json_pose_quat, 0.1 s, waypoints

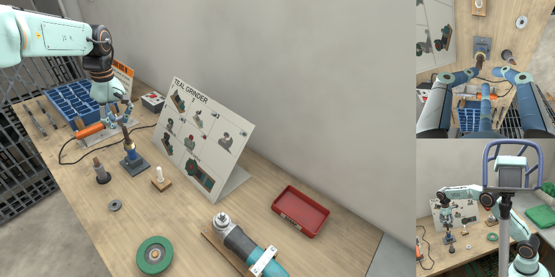R 480 353 227, -1 1 -100, -91 41 1, 30, tips 0 -23 147, 20 11 147, -20 11 146. Base. Camera 277 -270 664, 54 53 -66, 71 -70 1
{"arm": {"position": [0.480, 0.353, 0.227], "rotation": [0.000, 0.544, -0.839, -0.004], "gripper": 0.030, "thumb": [0.000, -0.023, 0.147], "index": [0.020, 0.011, 0.147], "middle": [-0.020, 0.011, 0.146]}, "base": [0.000, 0.000, 0.000]}

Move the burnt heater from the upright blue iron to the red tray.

{"arm": {"position": [0.495, 0.353, 0.207], "rotation": [-0.002, 0.544, -0.839, -0.003], "thumb": [0.000, -0.022, 0.146], "middle": [-0.019, 0.011, 0.146]}}
